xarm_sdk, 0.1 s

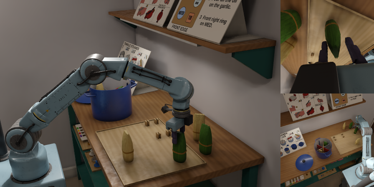R 638 -244 110, 0 0 -100, -86 -50 0, 43. Camera 129 -1221 706, 31 88 -35, 93 -35 -5
arm.set_servo_cartesian([638.3, -243.8, 110.2, -180.0, 0.2, -59.8])
arm.set_gripper_position(506)

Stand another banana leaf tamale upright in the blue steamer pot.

arm.set_servo_cartesian([638.3, -243.8, 110.4, -180.0, 0.2, -59.7])
arm.set_gripper_position(306)
